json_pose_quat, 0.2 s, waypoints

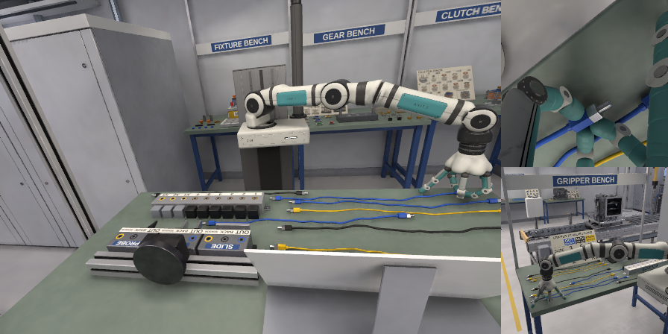R 448 664 12, 3 4 -100, 100 -6 3, 13, tips 0 -15 132, 100 -32 140, 8 12 132, -8 12 132, -99 -32 141. Base. Camera 1152 87 473, -90 -14 -41, -10 99 -11
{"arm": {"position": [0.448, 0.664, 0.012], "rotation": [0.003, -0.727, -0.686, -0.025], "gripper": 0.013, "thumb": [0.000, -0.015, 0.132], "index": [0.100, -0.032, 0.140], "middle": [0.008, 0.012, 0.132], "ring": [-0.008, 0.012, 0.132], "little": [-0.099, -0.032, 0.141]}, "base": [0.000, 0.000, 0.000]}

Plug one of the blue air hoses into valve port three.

{"arm": {"position": [0.449, 0.664, 0.012], "rotation": [0.004, -0.727, -0.686, -0.025], "gripper": 0.000, "thumb": [0.000, -0.010, 0.128], "index": [0.101, -0.033, 0.139], "middle": [0.009, 0.008, 0.130], "ring": [-0.008, 0.008, 0.130], "little": [-0.101, -0.033, 0.139]}}
